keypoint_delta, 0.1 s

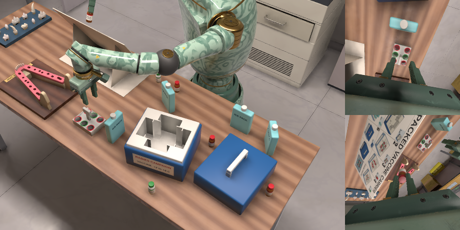R -317 852 1299, -27 92 -27, 19 -22 -96, 19. L -305 1030 985, 0 100 0, -59 0 -81, 38. Base. Camera 1215, 0 75 66, 100 0 0

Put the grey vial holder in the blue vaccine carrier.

R500500500501499494498501506 L500500500 B508495493
